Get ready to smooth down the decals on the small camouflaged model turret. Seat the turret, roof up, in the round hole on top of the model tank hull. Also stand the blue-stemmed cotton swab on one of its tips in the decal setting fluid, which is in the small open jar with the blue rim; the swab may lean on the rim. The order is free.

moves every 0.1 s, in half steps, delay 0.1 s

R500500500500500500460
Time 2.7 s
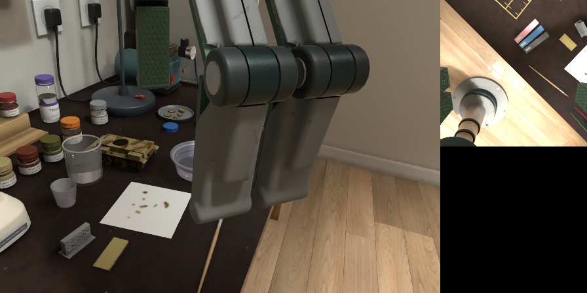C529 R501526302500600500456500590164e630362297

R508504514499504504460
R521510536496508511460
R536516558493514519500
R544520576491520522500
R548524587490522526460
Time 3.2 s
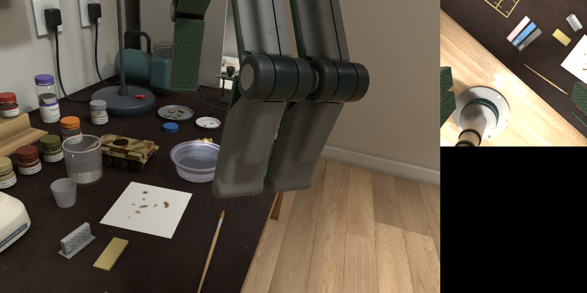C529 R507530314488599495466500594138e639360301

R551524590490522526460
R552524588493522525460
R551524590493522525460
R552524588493522523460
R552528588495524518460
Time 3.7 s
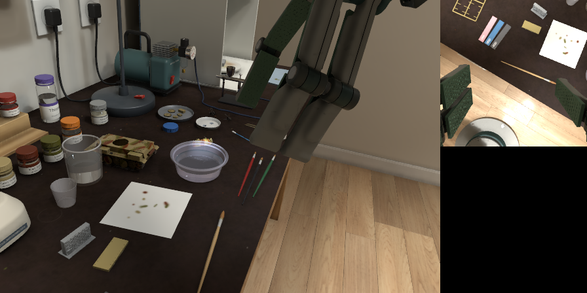C529 R522536339461591489486506599100e650358305

R553530586497524514460
R555530587496524511460
R555530587497524507460
R555532587496524505460
R553532586495524502460
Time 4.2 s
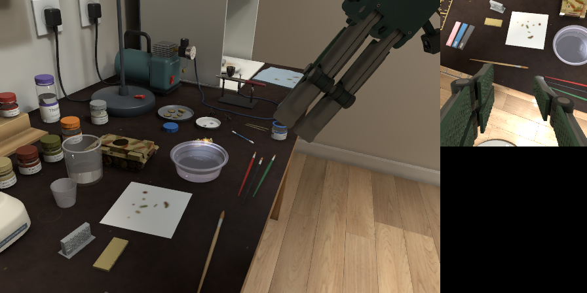C529 R537545363447584493507513599044e647359315

R547534591494524498472
R542534591490522492500
R537536595488522487500
R527538598486524482500
R521538598485524477500
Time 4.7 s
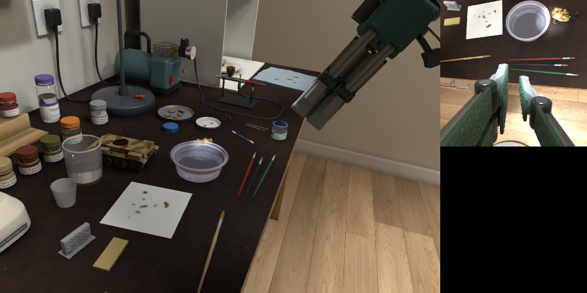C529 R549554389449586493529524593016e640364333

R509538600484522475500
R495540599487522472500
R476544596491520467500
R461542586496518464500
R447542583501518464500
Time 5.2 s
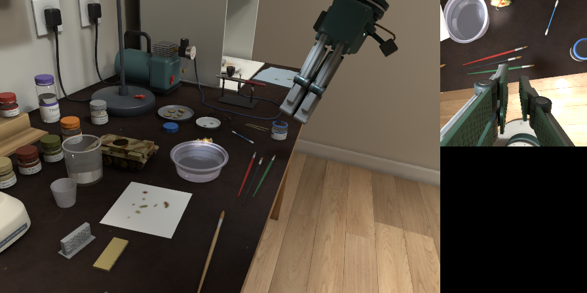C529 R546565415470595490552525581016e627374351

R440540578501516464500
R445536565501514468500
R458528548504510478500
R475514527505506487500
R489506511
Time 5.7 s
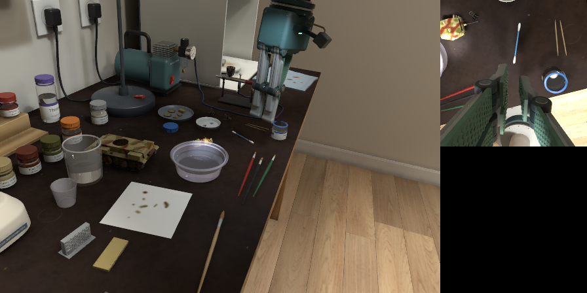C529 R534574431493599491565511575016e611386362

hold
hold
R498504499
R494522500
R490544498
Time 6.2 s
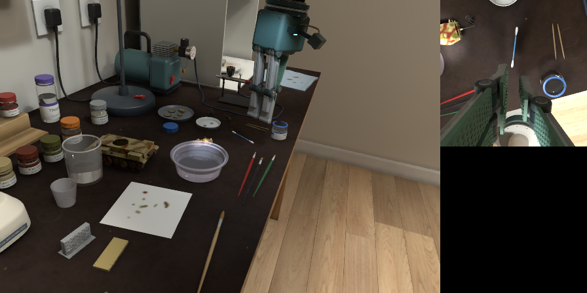C529 R534576431493599493566510575016e609388362

R486562497
R486570497
R492556499498502499500
R498536499
R500516500500500500500
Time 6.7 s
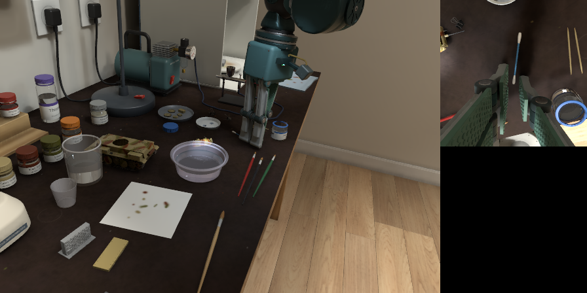C529 R531590430493599492566510574015e601397369

hold
hold
R498510499498500499485
hold
R500510500499500502500
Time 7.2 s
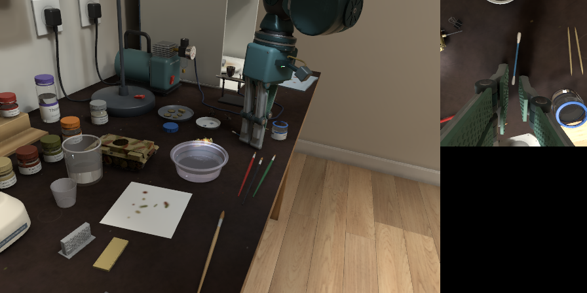C529 R531591430494600493566510574015e601397369

hold
hold
hold
hold
hold
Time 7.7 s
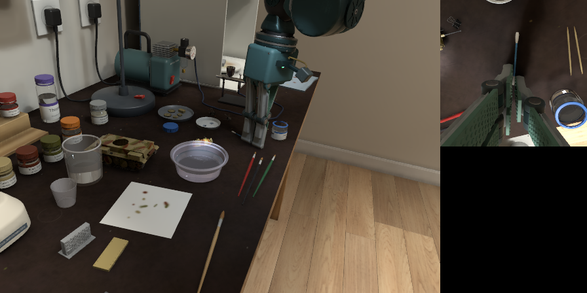C529 R531591431493599493566510574003e601397369

hold
hold
R500480500495500502500
R502454501489502507500
R500504500500500500500
hold
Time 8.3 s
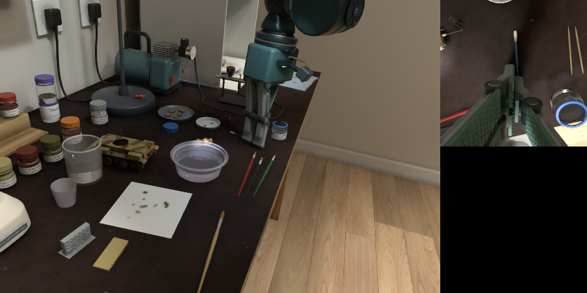C529 R531590430493599492566510574000e602396369

hold
R499502502
hold
hold
hold
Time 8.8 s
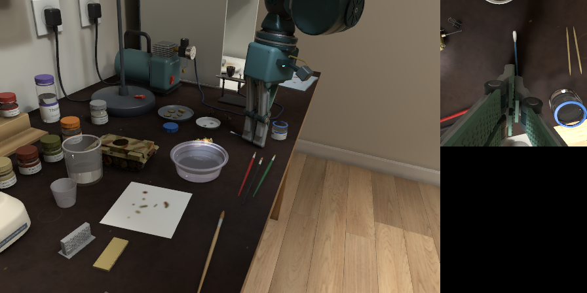C529 R531590431493599492566510574000e602396369

hold
hold
hold
R500496500500500500516
R500494500
R500492500
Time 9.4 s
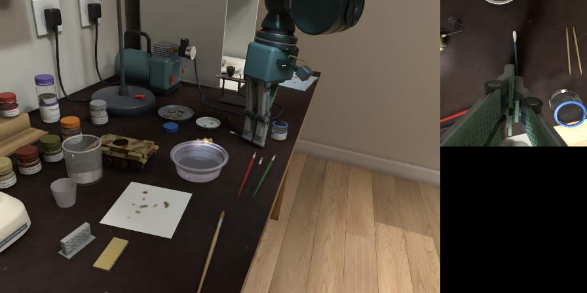C529 R531590431493599492566510574000e602396369

R500492500
hold
hold
R500500500
hold
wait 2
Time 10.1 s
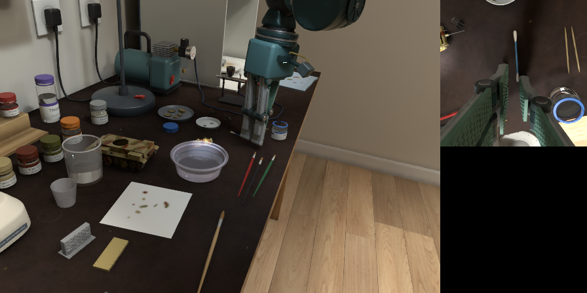C529 R531588431493599492566510574016e602395368

R501502503503496499500
R503502503503490497500
R503504503504488495500
R502506505506490496500
R501512503
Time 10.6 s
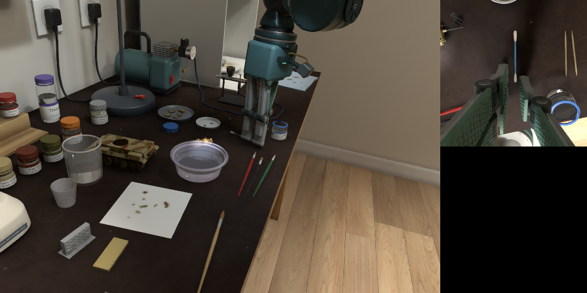C529 R532589432496600495560506579016e601396368

R500514500
hold
hold
R500506500500500500484
hold
hold
